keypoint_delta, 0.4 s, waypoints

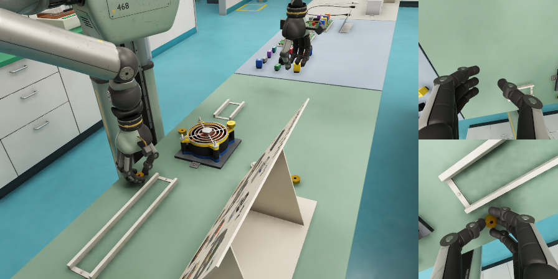R -226 552 711, -2 100 -1, -79 -2 -61, 19, tips 0 -13 142, 23 9 143, 0 23 148, -23 8 143. L 246 411 1071, -1 100 -1, -72 -1 -70, 35, tips 0 27 145, 23 -25 147, 0 -25 146, -23 -25 146. Base. Camera 573, -4 54 84, 100 8 0

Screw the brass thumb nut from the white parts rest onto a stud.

R500495500489499492511500509t500497502i500505503m500491498r500505503 L500500500497500497503500503t500500500i500500499m500500500r500500500 B500500500
